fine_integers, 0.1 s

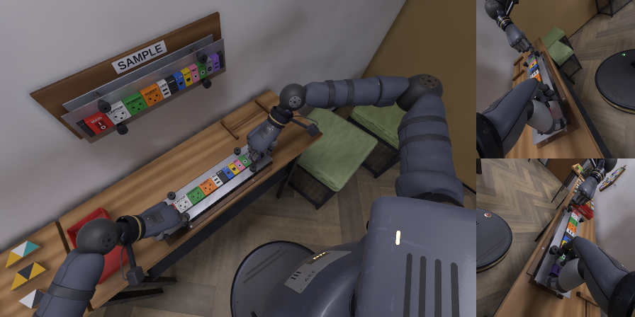R 448 -119 67, 0 0 -100, -9 100 0, 27, tips 15 17 124, 15 74 125, 6 43 74, -10 41 66, -22 39 60. L 391 225 62, 0 0 -100, -10 100 0, 26, tips 15 -18 124, 16 -75 126, 6 -43 74, -10 -40 66, -22 -39 59. Base. Camera 181 132 711, 41 -25 -88, -54 -84 -2
44809,-11919,6680,-1479,31380,5,2660,1498,1725,12449,1512,7419,12488,629,4350,7403,-1000,4055,6591,-2170,3949,5951,39111,22494,6203,1508,-31375,16,2639,1491,-1780,12434,1607,-7521,12555,610,-4318,7398,-1023,-3993,6624,-2175,-3885,5942,0,0,0

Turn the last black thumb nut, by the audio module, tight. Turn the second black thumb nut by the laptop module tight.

43597,-12376,6453,-1490,31391,-32,2491,1523,1719,12447,1560,7180,12455,626,4361,7360,-1001,4058,6532,-2181,3966,5895,40403,23051,6410,1562,-31386,-10,2477,1540,-1785,12433,1565,-7272,12549,608,-4319,7409,-1026,-3998,6621,-2148,-3882,5953,1,0,-5
